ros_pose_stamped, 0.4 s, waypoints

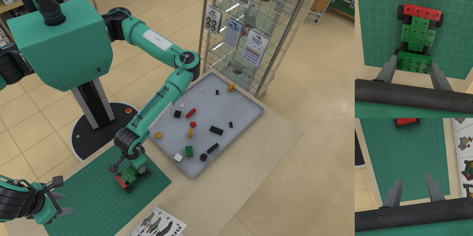R 645 -263 212, -4 26 -96, 99 15 1, 46. L 601 2 82, 0 0 -100, -99 -16 0, 63. Base. Camera 977 -63 963, -45 32 -84, 56 83 1
right_pose: {position: {x: 0.6448, y: -0.2630, z: 0.2121}, orientation: {x: -0.644, y: -0.753, z: -0.089, w: 0.099}}
right_gripper: {position: 0.0457}
left_pose: {position: {x: 0.6011, y: 0.0022, z: 0.0822}, orientation: {x: 0.761, y: -0.649, z: -0.001, w: 0.001}}
left_gripper: {position: 0.0625}
base: {forward: 0.0000, left: 0.0000, turn_left: 0.000}

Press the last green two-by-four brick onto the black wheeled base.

right_pose: {position: {x: 0.6450, y: -0.2630, z: 0.2120}, orientation: {x: -0.644, y: -0.754, z: -0.088, w: 0.099}}
left_pose: {position: {x: 0.6021, y: 0.0031, z: 0.0675}, orientation: {x: 0.764, y: -0.646, z: -0.002, w: 0.001}}
left_gripper: {position: 0.0527}
